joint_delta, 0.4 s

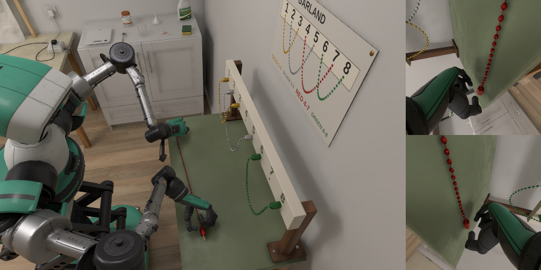R joints 113 35 -120 115 43 -99 59, 513 -216 25, 0 -79 -61, 99 9 -12, 15, tips 17 25 106, 17 68 108, 7 43 74, -10 40 66, -21 39 60. L joints 120 39 -128 121 49 -102 69, 469 270 24, -15 78 -61, -99 -10 12, 16, tips 17 -26 106, 17 -69 108, 6 -44 74, -10 -40 66, -22 -39 59. Torso joints 171. Base. Camera 473 -562 869, 10 67 -73, 99 -17 -2

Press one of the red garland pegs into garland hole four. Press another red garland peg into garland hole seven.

R479492492485484508510501t500500501i500501501m500500500r500500500l500500500 L476490492491485502515499t500500501i500500500m500500500r500500500l500500499 B500500500
